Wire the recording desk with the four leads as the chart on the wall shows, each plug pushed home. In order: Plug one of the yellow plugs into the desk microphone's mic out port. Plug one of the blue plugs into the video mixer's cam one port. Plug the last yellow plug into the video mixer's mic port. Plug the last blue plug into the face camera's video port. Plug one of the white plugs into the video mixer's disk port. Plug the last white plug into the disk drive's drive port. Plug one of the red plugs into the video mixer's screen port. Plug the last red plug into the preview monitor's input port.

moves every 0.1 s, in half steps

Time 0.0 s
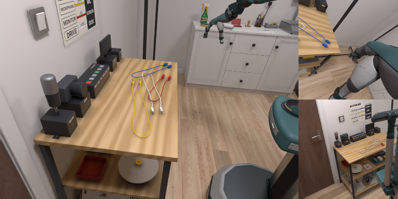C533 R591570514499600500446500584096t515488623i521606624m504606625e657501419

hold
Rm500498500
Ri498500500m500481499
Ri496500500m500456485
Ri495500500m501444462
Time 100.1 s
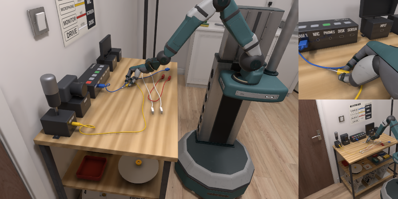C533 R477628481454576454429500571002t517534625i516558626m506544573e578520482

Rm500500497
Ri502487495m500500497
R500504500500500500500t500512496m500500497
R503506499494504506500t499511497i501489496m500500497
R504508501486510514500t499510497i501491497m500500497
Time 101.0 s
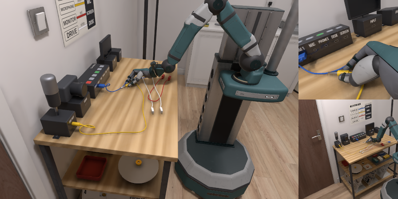C533 R478628481433554449439500580002t516535625i516558626m506544565e573525482

R504512501478510529500
R503510502484506521500m500500501
R502508501t499507498i501492498
R502506501498500503500
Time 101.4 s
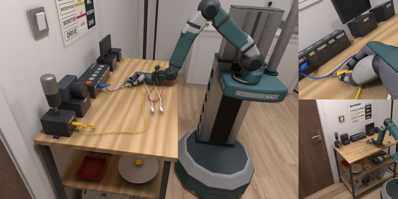C533 R478628481423537447443500582002t516534625i516558626m506544565e568530483

Rt499508498
R500504500
Rm500500501
hold
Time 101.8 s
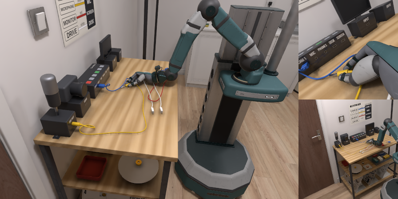C533 R478628481423536447443500582002t516534625i516559627m506544565e568531483

R500492500498500499500t500512497i502487496
R500472500t500516495i503484494m500500499
R497454498486504493500t501514496i503485495m500501498
R494446491466508482500t501510497i502489497
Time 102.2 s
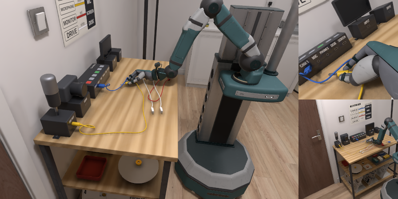C533 R478623481423536447444505583001t515535625i516557626m506544565e571526482

R490446486455514474500t501510497i501491497
R489450483453516473500i501490497
R490460486461516476500t501511497i501488496
R494472491472512481500t501513496i502487495
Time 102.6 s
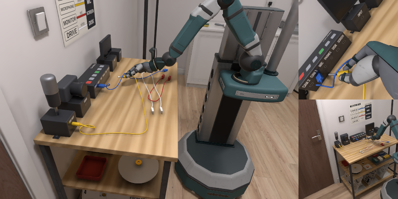C533 R476613477423531444457540581002t515534625i516558626m506545564e582517480

R496484495483508489500t501514496i502486495m500500499
Rt501513496i502487496
Rt501509497i501491497
Rm500499501
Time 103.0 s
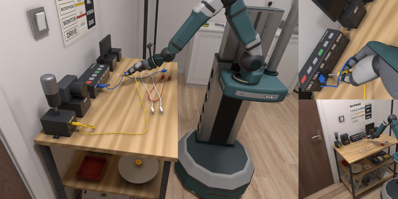C533 R475611477423531445463548579002t514534625i516558626m506545563e584515480

hold
hold
R497502498495504497500
R494506494484508492500
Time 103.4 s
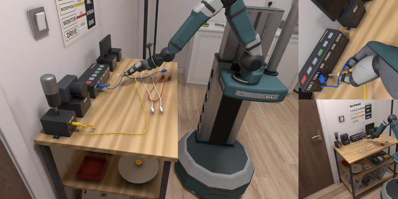C533 R475611476422531445465551578002t514534625i516557626m506544564e584515479

R491512489470516487500
R486516486461524483500
R481518482454532479500t501511497m500500501
R480520479451536477500
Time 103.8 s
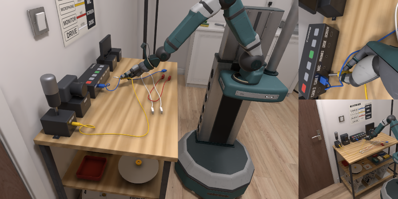C533 R471615473416525452487576563002t514534625i516558626m506544565e582517478

R480518479453538476500t502512497i502489497m500501500
R478518478455540474500t502513497i502487496m500501499
R473518482462536477500t502514496i502486495m500501498
R465518488474528485500t502515495i502485494
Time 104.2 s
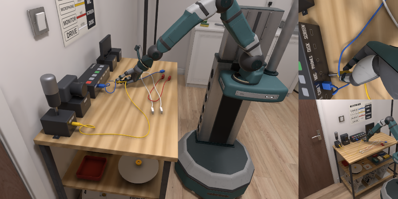C533 R465619470409528468515591538002t514535625i516557626m506545564e578520475

R462516496485518490500i503486495
R463512502t501510497i501490497
R474506502i501491497m500499501
R487502501
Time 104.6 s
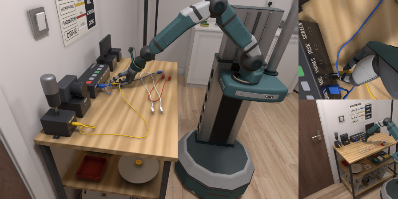C533 R459621470409529472520592533002t514535625i516558626m506545564e572525475

hold
Rm500500501
hold
R499494502
R495488504499502502500
R493490503
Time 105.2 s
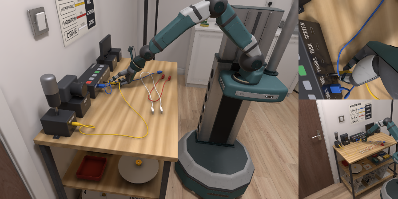C533 R458620471408529472519593532002t514535625i516558626m507545565e572525475

R493500500500500500500
R494506498
R494506498
R494502498
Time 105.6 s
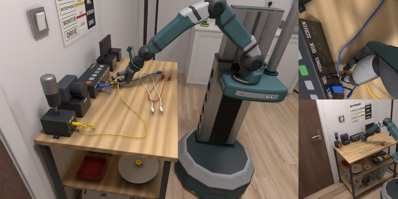C533 R457620470408529472519593532002t514535625i516558626m507545565e571526475

R491500499
R490500501
R489500502
R489498502
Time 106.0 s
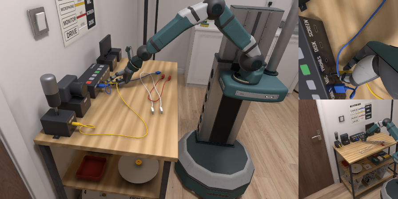C533 R455620470408529473519593532002t514535625i516558626m507545565e570528475

hold
hold
Rt502511497i502488497
Rt502512497i502487496m500500499
R503500499t502514496i502485495
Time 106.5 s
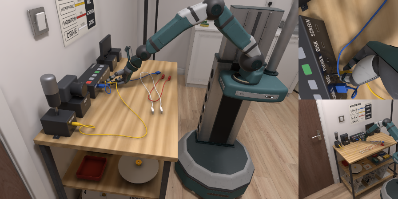C533 R454620471408529473519593532001t514535625i516558627m507545565e570528475

R507500500t503515495i503484494m500500498
R511500498t502514496i502486495
R513498499t502510497i502490497
R513498499i501491497m500500501
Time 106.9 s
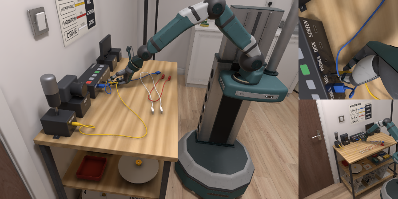C533 R456620470408529472519593532002t514534625i516557626m507545563e571527475

R513500499
R508500498m500500502
hold
hold
